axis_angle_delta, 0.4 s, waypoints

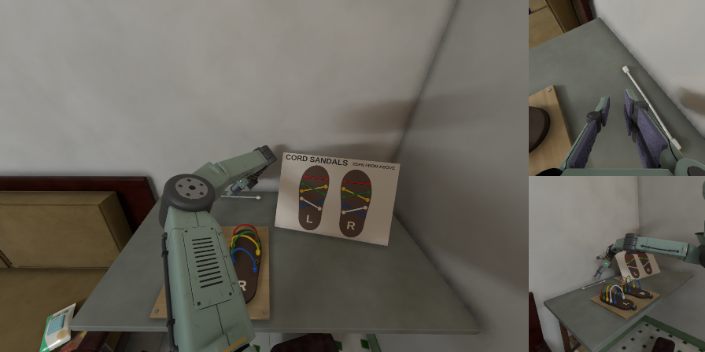R 912 190 94, 21 59 -78, 89 -45 -10, 23. Base. Camera 245 6 609, 84 6 -54, 7 -100 0

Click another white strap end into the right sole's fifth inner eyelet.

position: 4.3 3.6 -2.0; rotation: -0.11 -0.70 0.70 30.8
base: 0.0 0.0 0.0
